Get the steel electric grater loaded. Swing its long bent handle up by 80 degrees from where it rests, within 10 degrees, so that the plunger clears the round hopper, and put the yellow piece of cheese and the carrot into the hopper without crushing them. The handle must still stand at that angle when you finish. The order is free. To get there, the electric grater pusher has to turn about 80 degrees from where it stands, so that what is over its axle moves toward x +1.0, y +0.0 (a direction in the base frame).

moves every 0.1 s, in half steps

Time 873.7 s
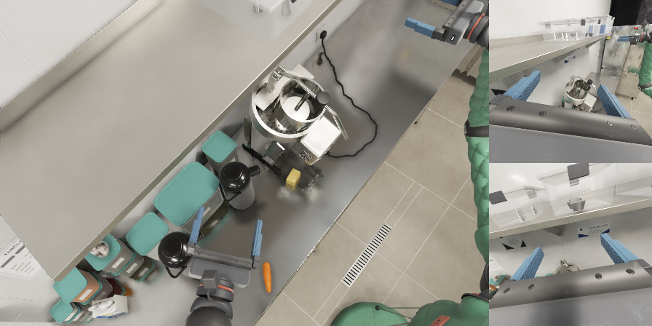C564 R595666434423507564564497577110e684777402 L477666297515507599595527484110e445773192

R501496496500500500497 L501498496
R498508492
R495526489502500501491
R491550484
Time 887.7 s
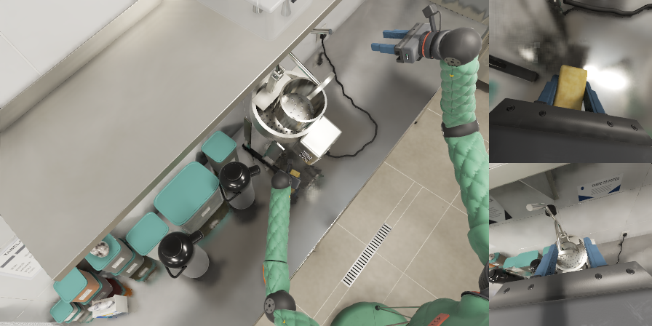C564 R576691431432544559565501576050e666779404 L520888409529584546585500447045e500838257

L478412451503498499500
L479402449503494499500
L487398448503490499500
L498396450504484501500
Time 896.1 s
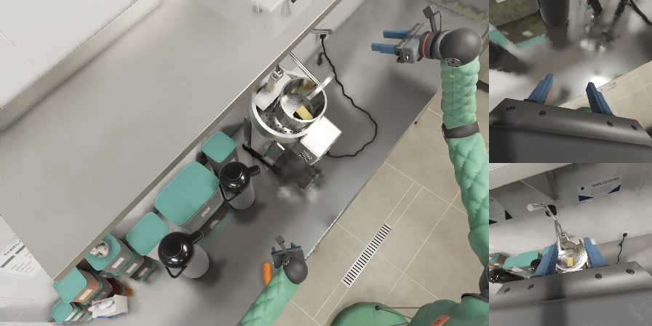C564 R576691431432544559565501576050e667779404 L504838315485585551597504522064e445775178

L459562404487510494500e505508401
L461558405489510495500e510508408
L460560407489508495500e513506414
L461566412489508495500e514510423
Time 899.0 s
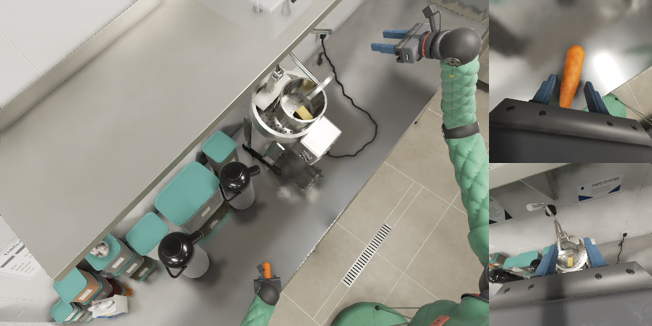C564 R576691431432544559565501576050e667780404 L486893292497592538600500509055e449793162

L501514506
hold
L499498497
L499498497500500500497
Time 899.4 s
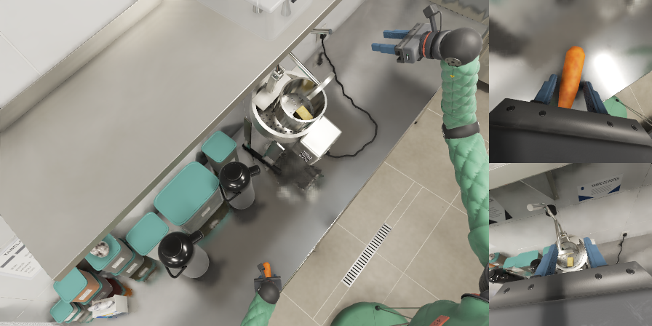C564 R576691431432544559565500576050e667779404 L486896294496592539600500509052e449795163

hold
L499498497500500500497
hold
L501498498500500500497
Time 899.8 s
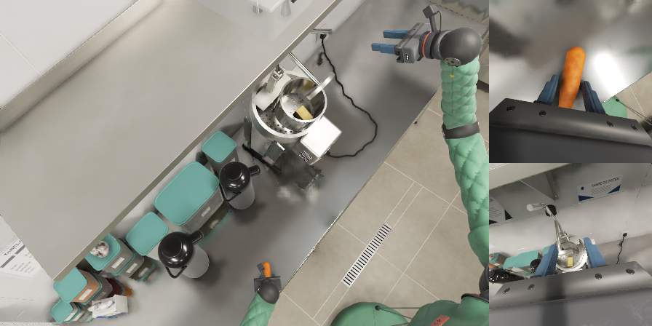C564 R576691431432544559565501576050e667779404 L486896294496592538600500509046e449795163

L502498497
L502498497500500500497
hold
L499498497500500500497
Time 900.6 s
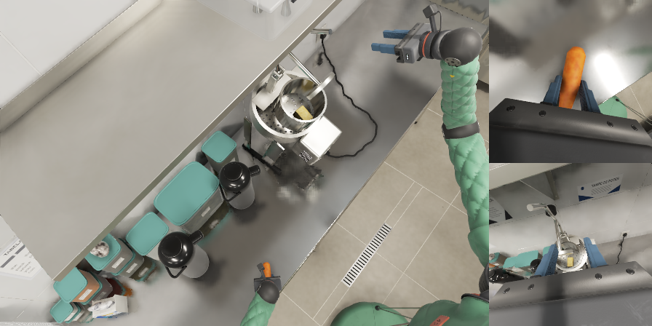C564 R576691431432544559565501576050e667779404 L486896294496592538600500509034e449795163

hold
hold
hold
L501480496
L501458496
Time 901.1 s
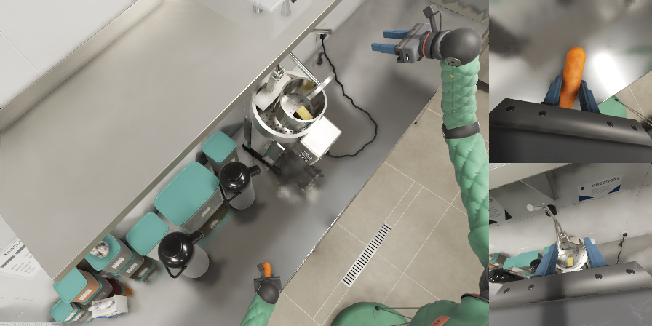C564 R576691431432544559565501576050e667780404 L486895294497592538600499509032e449795163

L501428496e492464497
L503410495501500503500e491454496
L512396504e491456503
L523390513503498502500e491460513
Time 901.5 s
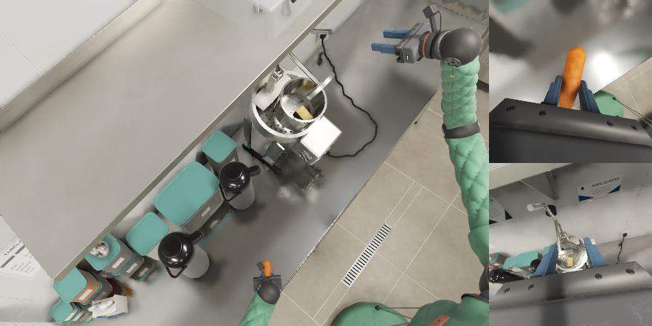C564 R576691431432544559565500576050e667779404 L487879293496592539600501509032e448786160

L535396531505496503500e489466536
L544408545505496506500
L554422559507496507500
L560430568507496507500e494496593
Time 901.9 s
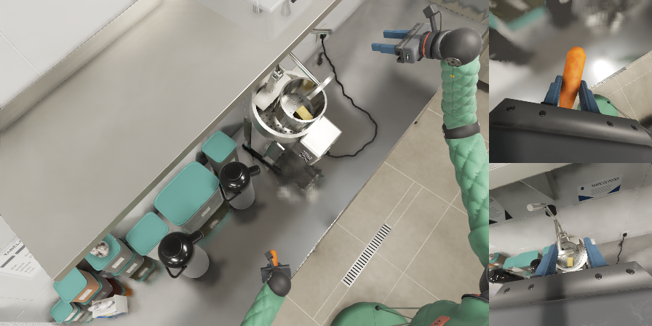C564 R576691431432544559565501576050e667779404 L496860302491590542599504512032e446781169

L561434571507496507500e498492605
L561432574509496508500e500490607
L559434572509496508500e504490607
L557434573509496508500e508488608
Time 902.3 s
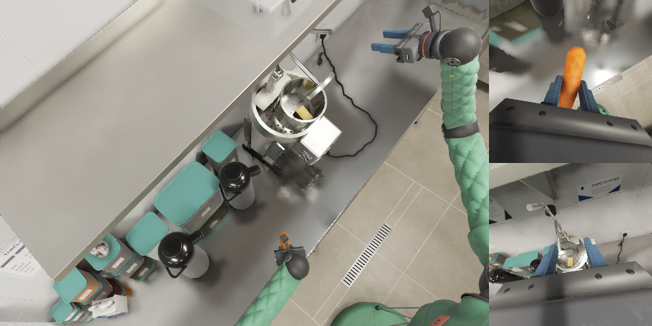C564 R576691431432544559565501576050e667779404 L508847318485587546598509516032e446779190

L554434573509496508500e513486608
L553432578509496508500e518482612
L550434578509496508500e522482610
L549434580509496508500e528476611
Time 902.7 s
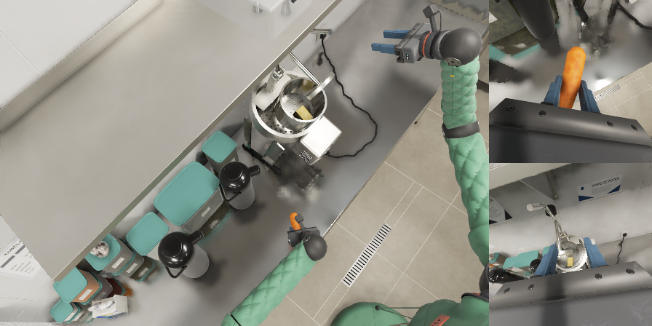C564 R576691431432544559566500576050e667779404 L519834334478584551597514519032e449775211

L548434579509496508500
L547430581509496508500
L545436579507496507500
L543434583509496508500e543472600
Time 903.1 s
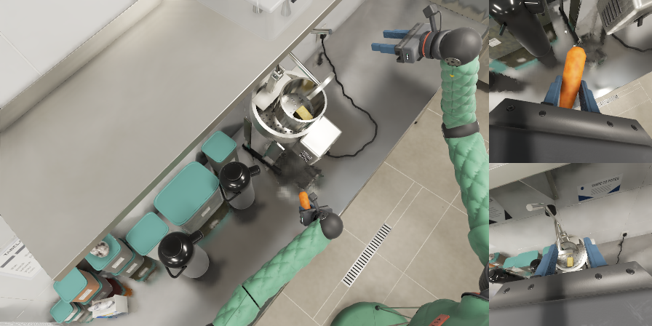C564 R576691431432544559566501576050e667779404 L528821352472579554596518523032e455769232

L540434583509496508500e547464598
L539432585509494508500
L539434585509496508500
L536434585509496508500
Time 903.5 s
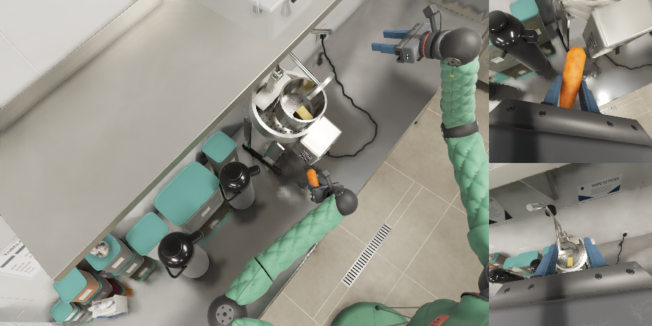C564 R576691431432544559566501576050e666779404 L536808370466575557594522527032e465761250

L534436584509496508500
L533436586509496508500e561470581
L531432589509496508500e563464577
L531432589509496508500
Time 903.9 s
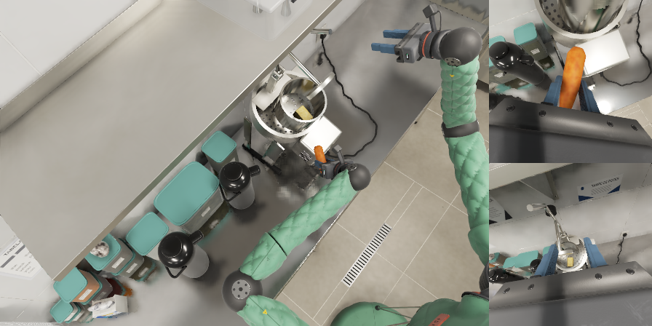C564 R576691431432544559566500576050e666778404 L543795389460569560591526531032e476753266

L528438587507496507500
L526434589510496507500
L522442581510496507500
L521446572507498507500
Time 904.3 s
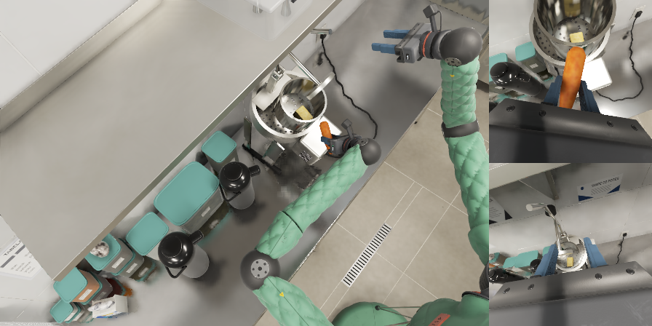C564 R576691431432544559566501576050e666779404 L548784408454564562589529536032e489747278

L515456556505498506500
L509468536
L504482515
hold
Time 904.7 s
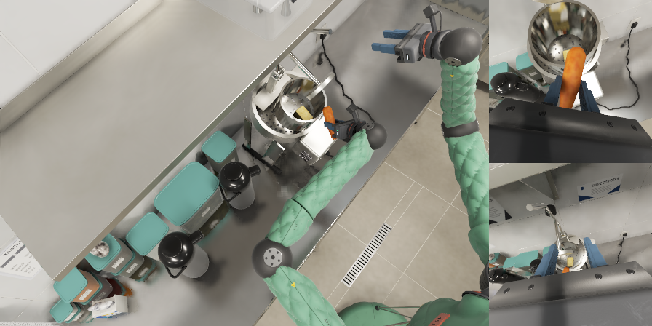C564 R576691431432544559565501576050e666779404 L551778417452562562588531537032e496744284

L501496496502500501500
hold
L501496498
L492496512503500499500
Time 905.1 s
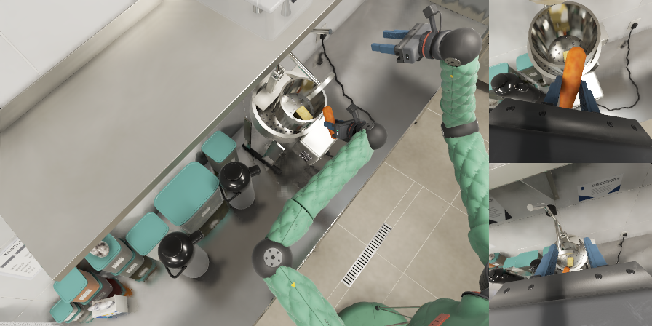C564 R576691431432544559565500576050e666779404 L551778417452561563588531537032e497744284

L481494524
L471490538504498501500
L464486548506498502500
L461480553511498502500
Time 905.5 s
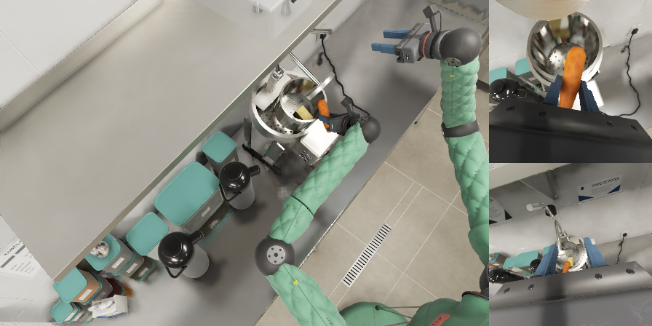C564 R576691431432544559565501576050e666779404 L546777425451559564587530539032e499745286

L458476554514500505500
L459472557520500509500
L461476556523502513500
L463496550521502512500
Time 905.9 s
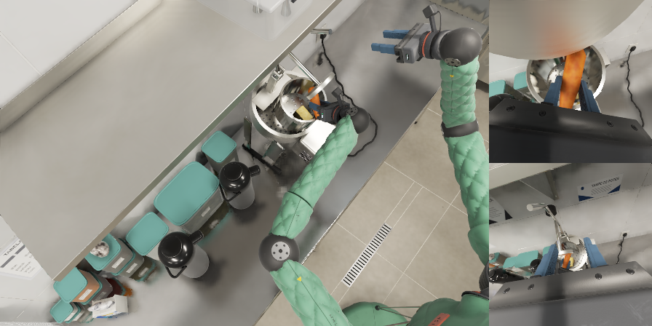C564 R576691431432544559565500576050e666779404 L537773438448549570585530542032e502745288

L464522541516502509500
L472544527508500503500e526536523
L479552517500500500500e526542523
L487544508497500498500e524536519
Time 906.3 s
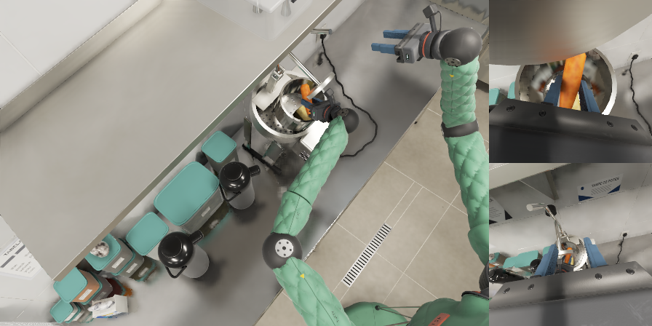C564 R576691431432544559566501576050e666779404 L531779445447543573585530544032e504750290

L492532504497500498515
L496514499
hold
hold
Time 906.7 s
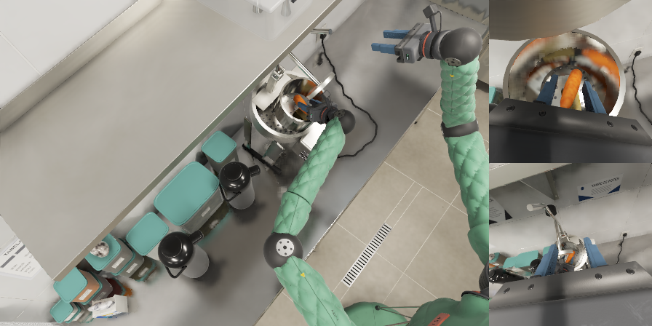C564 R576691431432544559565501576050e666779404 L530785446447545572585530544047e505753291

hold
hold
hold
hold
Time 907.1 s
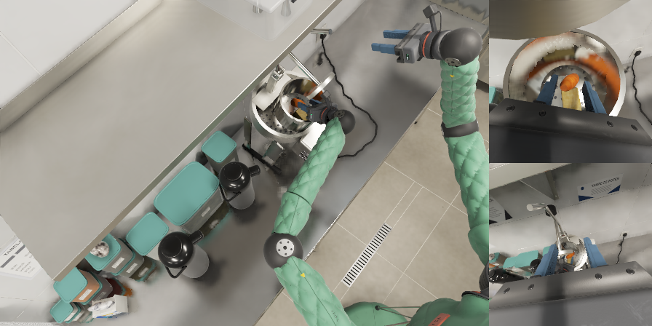C564 R576691431432544559565501576050e666779404 L530785446447545572585530544047e505753291

hold
L502494494
hold
hold
hold
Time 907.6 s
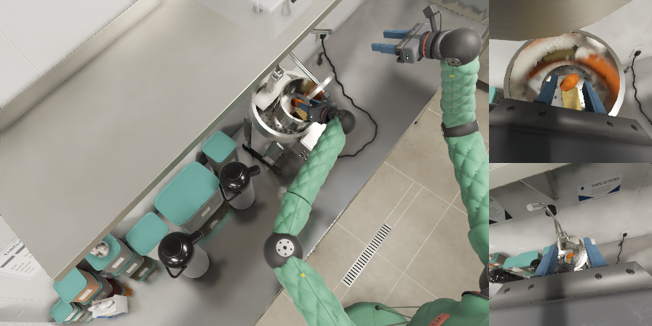C564 R576691431432544559565501576050e666779404 L530785446447545572585530544047e504752291

L508482488498500499500
L516466477
L525450467499500497500
L528446459498498496500
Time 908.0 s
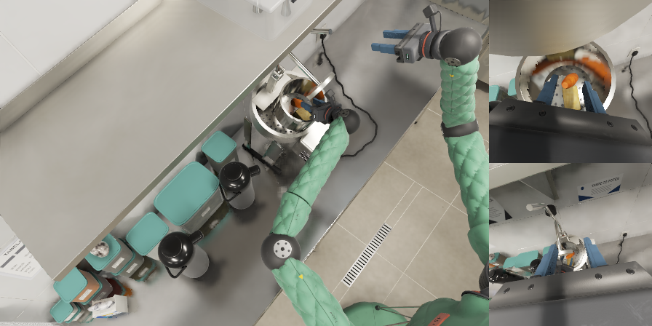C564 R576691431432544559565501576050e666779404 L533779442448546572585529543047e503749289

L532446454499498494500
L534454451497496493500
L537460443498494492500
L541466436499494487500
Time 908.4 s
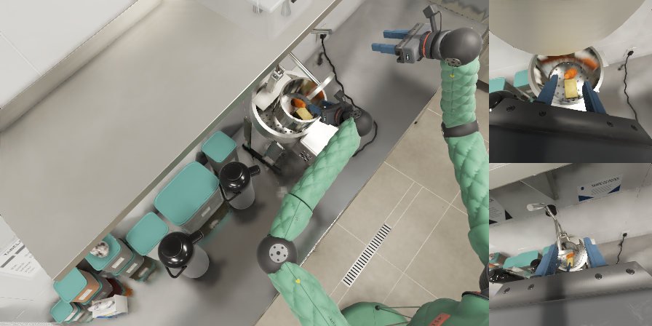C564 R576691431432544559565501576050e666779404 L541770432448550570585525546047e500744287

L545474424500492483500
L551476411499488480540
L550480410501488481540
L548482416500488483540
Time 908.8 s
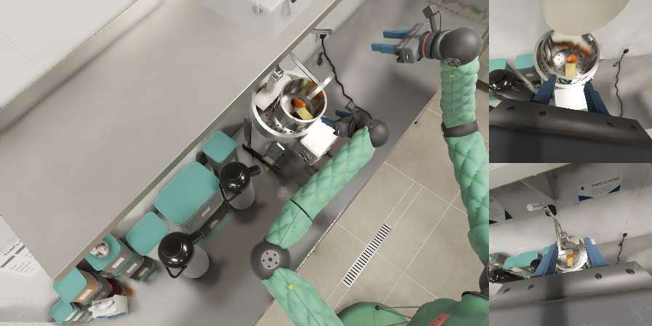C564 R576691431432544559565501576050e666779404 L549766417450555567585515551054e495744283

L538484434500490486540
L527488453500494490535
L515494474499496494500
hold
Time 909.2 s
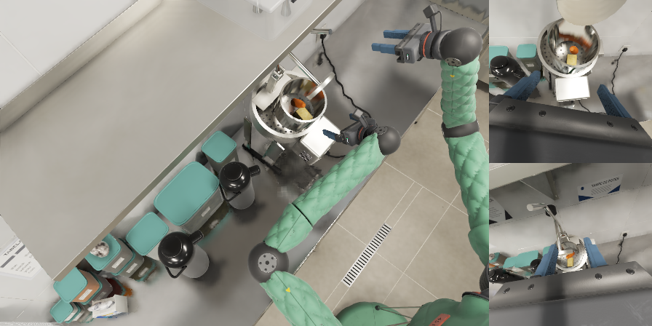C564 R576691431432544559565501576050e666779404 L555764407451559564583509555110e494744282

hold
hold
hold
hold
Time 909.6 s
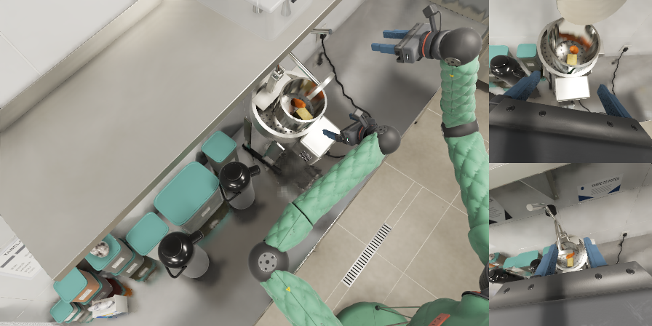C564 R576691431432544559565501576050e666779404 L555765407451559564583509555110e494744282

hold
L501496496
hold
hold
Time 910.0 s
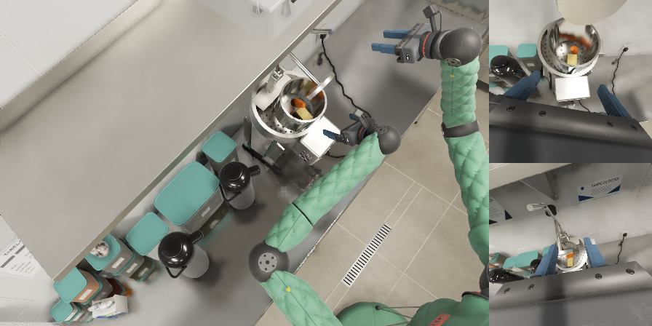C564 R576691431432544559565501576050e666779404 L555764407451559564583509555110e494744282

hold
hold
hold
hold
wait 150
done
